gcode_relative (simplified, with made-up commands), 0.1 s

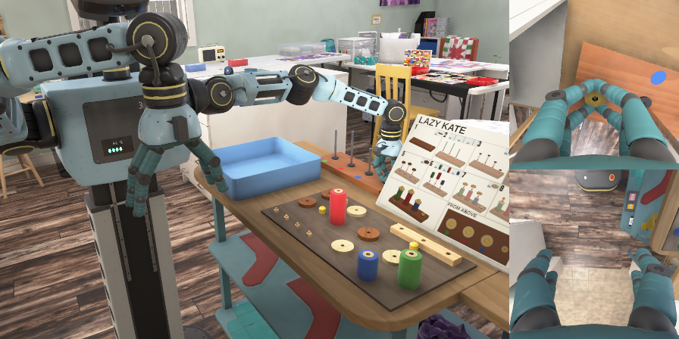R 508 -43 1154, 0 0 -100, 0 100 0, 112, tips 19 -66 131, 19 66 131, -19 66 131, -19 -66 131. L 223 770 866, 0 0 -100, -98 -19 0, 0, tips 20 3 130, 19 -4 130, -19 -4 130, -19 8 130. Base. Camera 1049 -229 1408, -80 48 -37, 53 85 -5

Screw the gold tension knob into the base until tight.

T2 G91 G1 X0.5 Y-0.1 Z-0.1 A0.0 B0.0 C-5.3 S0.0
